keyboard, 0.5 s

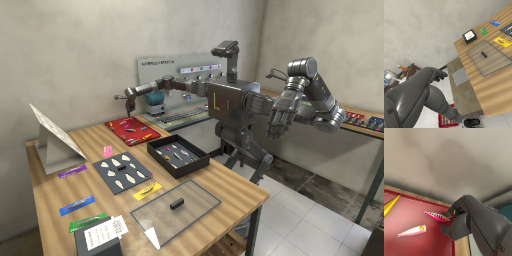R -502 572 1538, -5 100 -3, -35 1 94, 13, tips 15 27 124, 15 67 126, 6 43 74, -10 40 66, -22 39 60. L 294 295 652, 0 100 0, 66 0 76, 96, tips 15 12 123, 21 -106 124, 4 -106 125, -13 -107 122, -28 -104 102. Base. Camera 625, 0 41 91, 100 0 0

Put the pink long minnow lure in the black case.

R> a12 f28 w7 i1 q11 l3 x1 thumb 0 1 0 index 0 -2 0
